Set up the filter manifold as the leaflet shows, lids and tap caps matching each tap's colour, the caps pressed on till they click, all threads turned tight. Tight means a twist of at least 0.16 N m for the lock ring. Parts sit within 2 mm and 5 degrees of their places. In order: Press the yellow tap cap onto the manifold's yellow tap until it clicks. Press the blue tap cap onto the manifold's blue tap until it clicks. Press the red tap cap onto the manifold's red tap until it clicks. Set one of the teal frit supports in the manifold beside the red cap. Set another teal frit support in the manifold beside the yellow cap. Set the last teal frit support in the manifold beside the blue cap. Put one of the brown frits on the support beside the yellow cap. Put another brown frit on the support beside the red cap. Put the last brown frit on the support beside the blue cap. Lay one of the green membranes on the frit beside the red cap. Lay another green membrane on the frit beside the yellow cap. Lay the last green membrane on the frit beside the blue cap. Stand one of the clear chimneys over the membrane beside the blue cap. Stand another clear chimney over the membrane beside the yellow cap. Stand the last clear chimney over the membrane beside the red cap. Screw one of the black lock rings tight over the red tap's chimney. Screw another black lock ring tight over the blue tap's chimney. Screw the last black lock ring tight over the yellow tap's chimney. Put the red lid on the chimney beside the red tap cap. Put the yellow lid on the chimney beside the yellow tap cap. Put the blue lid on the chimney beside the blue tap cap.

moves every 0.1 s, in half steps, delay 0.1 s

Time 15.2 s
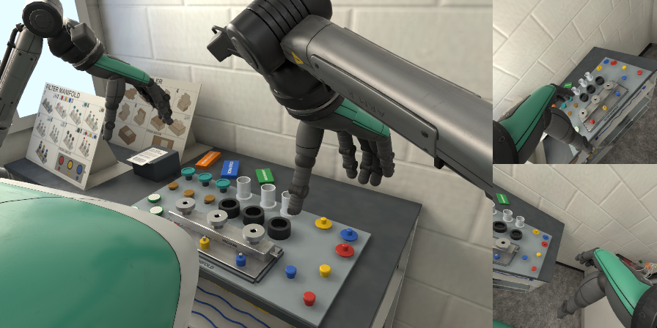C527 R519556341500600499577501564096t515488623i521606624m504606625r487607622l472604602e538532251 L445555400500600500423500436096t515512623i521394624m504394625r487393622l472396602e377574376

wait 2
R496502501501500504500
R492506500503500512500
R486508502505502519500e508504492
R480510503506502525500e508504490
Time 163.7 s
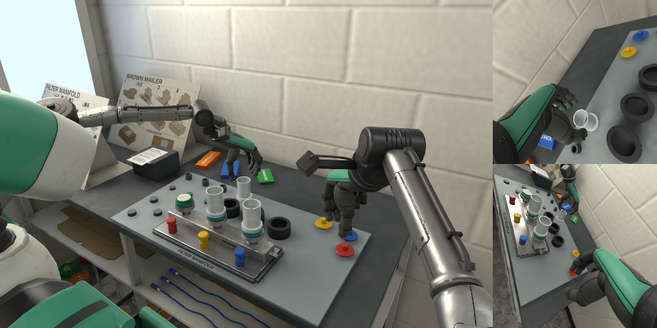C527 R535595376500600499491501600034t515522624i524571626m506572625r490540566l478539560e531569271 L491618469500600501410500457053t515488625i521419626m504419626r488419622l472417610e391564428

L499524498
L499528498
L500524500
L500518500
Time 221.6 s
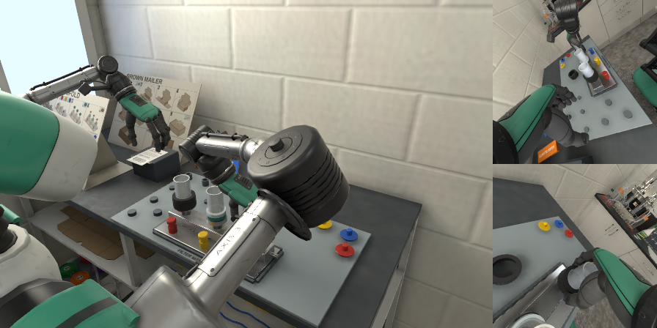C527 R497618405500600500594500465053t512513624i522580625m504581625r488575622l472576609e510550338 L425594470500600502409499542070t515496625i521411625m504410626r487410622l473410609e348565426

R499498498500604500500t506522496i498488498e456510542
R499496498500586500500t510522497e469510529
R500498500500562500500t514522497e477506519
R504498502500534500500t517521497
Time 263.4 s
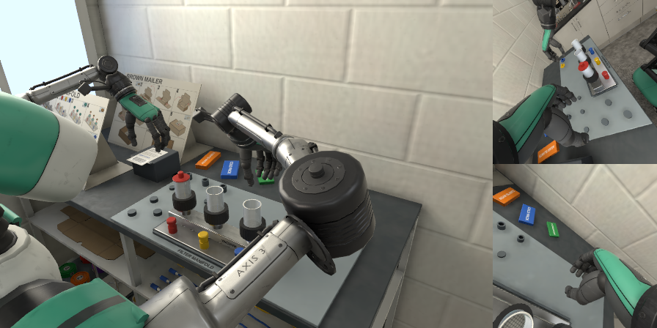C527 R502604433500600500557500582028t515525625i521568625m503568626r487568621l472570609e518556332 L424594470500600502409499542070t515496625i521411625m504410626r487410622l473410609e348565426

R616542493e528526470
R613546495500502500500e522528479
R608552495
R598558495
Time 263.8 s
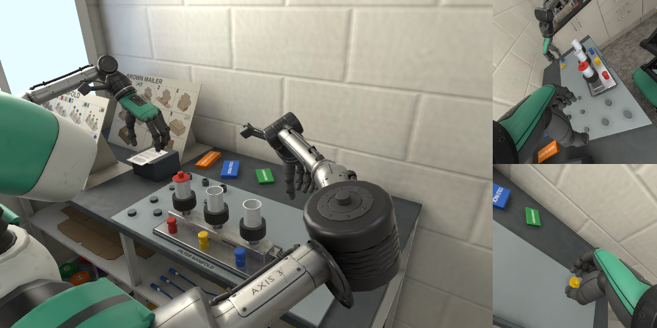C527 R527614432500600499557501582028t515525625i521568625m503568626r487568621l472570609e524562326 L424594470500600502409499542070t515496625i521411625m504410626r487410622l473410609e348565426

R582558495
R552548496
R522534498
R506516498
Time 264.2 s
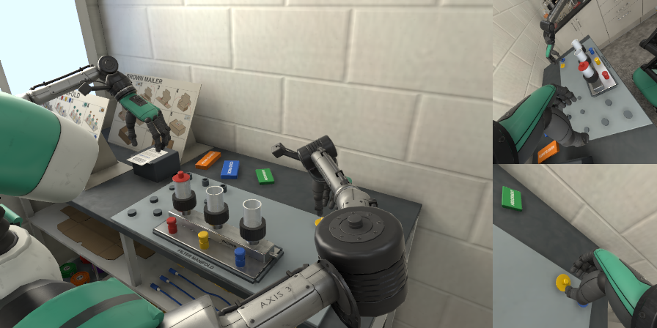C527 R542625431499600500558501582028t515525625i521568625m503568626r487568621l472570609e527570325 L425594470500600502409499542070t515496625i521411625m504410626r487410622l473410609e348565426

hold
R498498501
hold
R498500501
R498506501
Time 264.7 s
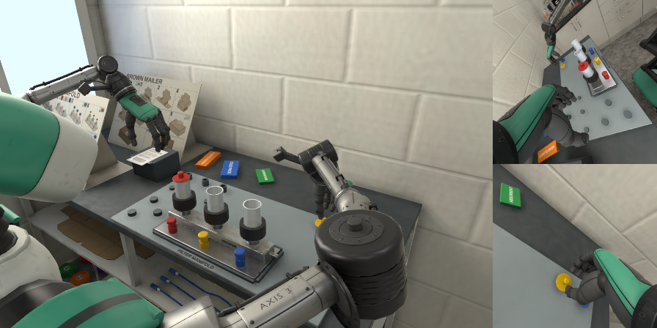C527 R542627431500600500558500582028t515525625i521568625m503568626r487568621l472570609e527571325 L424594470500600502409499542070t515496625i521411625m504410626r487410622l473410609e348565426

R498514504
R499522503
R498524501500498500500
R500522500
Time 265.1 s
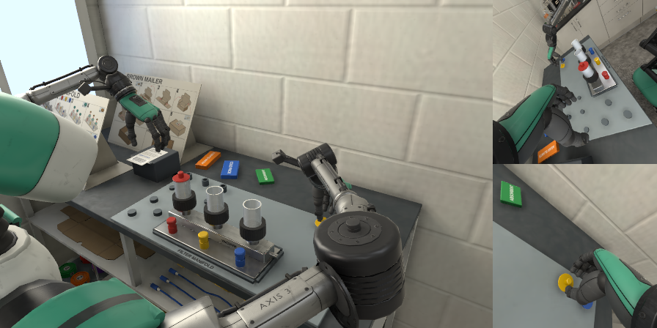C527 R542630431500600500557500582028t515525625i521568625m503568626r487568621l472570609e527572326 L424594470500600502409499542070t515496625i521411625m504410626r487410622l473410609e348565426

R502518499500500500500
R500512500
Re498496501
hold
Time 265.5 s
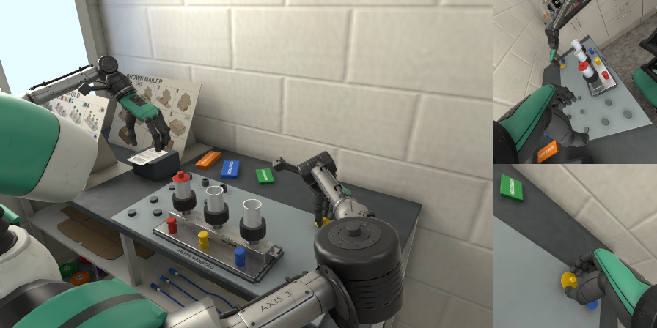C527 R542634431500600500557500582028t515525625i521568625m503568626r487568621l472570609e527574326 L425594470500600502409499542070t515496625i521411625m504410626r487410622l473410609e348565426

hold
Rt500504500i500497500m501496500r500498500l501497500
Rt500506500i500495500m501494500r500496500l501494500
Ri500495500
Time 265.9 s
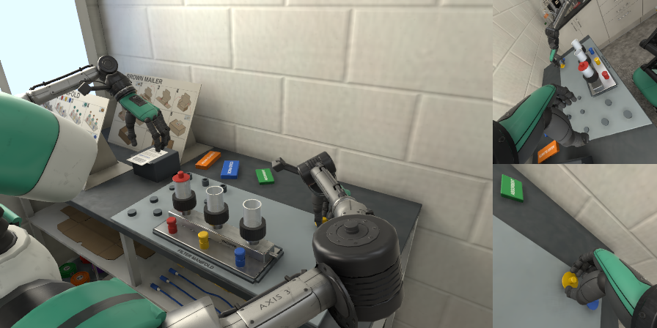C527 R542634432500600500557500582027t515526625i521568625m504567626r487568621l472570609e527573326 L424594470500600502409499542070t515496625i521411625m504410626r487410622l473410609e348565426

Rt500505500i500495500m500494500r500496500l500495500
Rt500505500i500495500m500494500r500496500l500495500
Rt500505500i500495500m500494500r500496500l500494500
Rt500505500i500494500m500494500r500496500l500494500
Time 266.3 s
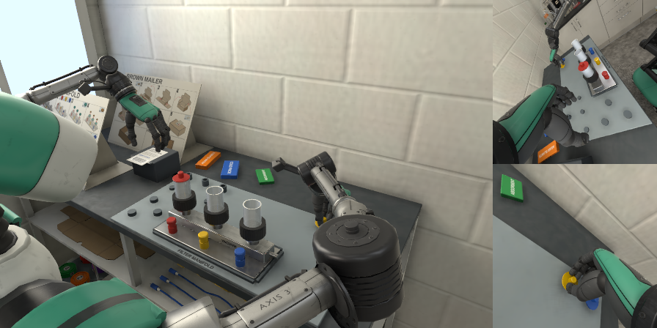C527 R542634431500600500557500582013t515533625i521561626m504559626r487563621l473563610e527573326 L424594470500600502409499542070t515496625i521411625m504410626r487410622l473410609e348565426

Rt499500500i500494500m500499500r500496500l500494500
Ri500494500m500499499r500496500l500494500
Rt500506498i499498499m500497498r500492500l500495500
Rt501512496i499498498m500496498r500492500
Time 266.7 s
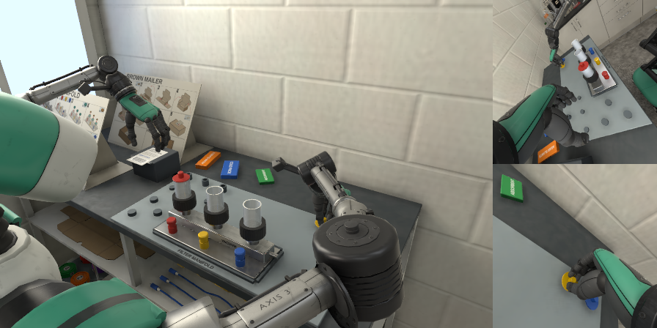C527 R542634432500600500557500582008t515533625i522556626m504557626r487558621l472555610e527573326 L424594470500600502409499542070t515496625i521411625m504410626r487410622l473410609e348565426

hold
R499496498t501510497i500497498
R499480498i500495499
R494458499t500508498
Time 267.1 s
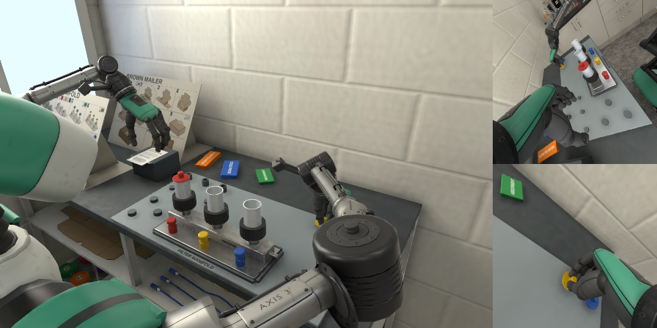C527 R542634431500600500557501582006t516536624i521557625m504557626r487550621l472552610e527573326 L425594470500600502409499542070t515496625i521411625m504410626r487410622l473410609e348565426

R479430497
R458412493e495454492
R433408491
R413418486
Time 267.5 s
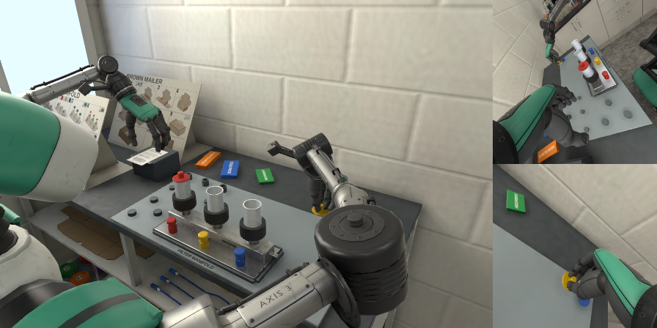C527 R538621431500600500557500582006t515536624i521557626m504557626r487550621l472552610e527567324 L425594470500600502409499542070t515496625i521411625m504410626r487410622l473410609e348565426

R402430484t500510497i499495498m500495498
R395440484t501511497
R389448482t501512496i499494497
R385456483e478460509
